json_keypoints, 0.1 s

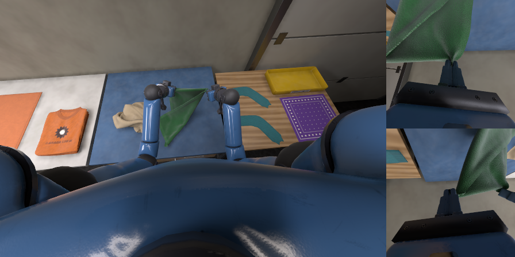R 567 -152 1065, 70 23 -67, -31 95 0, 4. L 616 58 1065, 66 -33 -68, 44 90 0, 5. Base. Head -6 67. Camera 88 -6 1679, 38 -4 -92, -11 -99 0
{"right": {"points": [482.2, -178.8, 1146.3, 570.1, -162.8, 1065.3, 562.9, -140.4, 1065.4]}, "left": {"points": [536.5, 97.4, 1145.8, 621.2, 69.2, 1064.7, 610.3, 47.2, 1064.7]}, "base": [0.0, 0.0, 0.000], "head": [-0.106, 1.174]}

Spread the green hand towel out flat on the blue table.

{"right": {"points": [496.9, -173.0, 1170.1, 588.9, -155.2, 1094.4, 583.1, -136.1, 1094.5]}, "left": {"points": [538.3, 105.0, 1169.3, 628.1, 79.5, 1093.0, 619.1, 58.5, 1092.8]}, "base": [0.0, -0.1, 0.000]}
